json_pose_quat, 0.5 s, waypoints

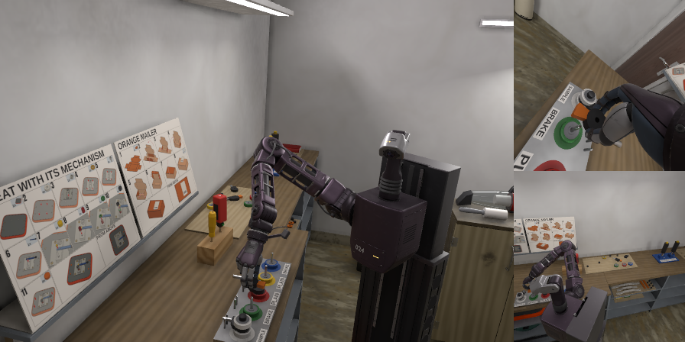R 471 -151 133, 0 0 -100, 90 44 0, 32, tips 13 16 104, 20 60 105, 5 62 105, -9 36 47, -18 35 43. Base. Camera 1121 630 817, -61 -73 -32, -78 63 4
{"arm": {"position": [0.471, -0.151, 0.133], "rotation": [0.003, -0.530, -0.848, 0.000], "gripper": 0.032, "thumb": [0.013, 0.016, 0.104], "index": [0.020, 0.060, 0.105], "middle": [0.005, 0.062, 0.105], "ring": [-0.009, 0.036, 0.047], "little": [-0.018, 0.035, 0.043]}, "base": [0.000, 0.000, 0.000]}

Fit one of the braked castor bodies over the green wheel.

{"arm": {"position": [0.470, -0.150, 0.104], "gripper": 0.017, "thumb": [0.014, 0.038, 0.099], "index": [0.018, 0.048, 0.102], "middle": [0.005, 0.050, 0.102]}}
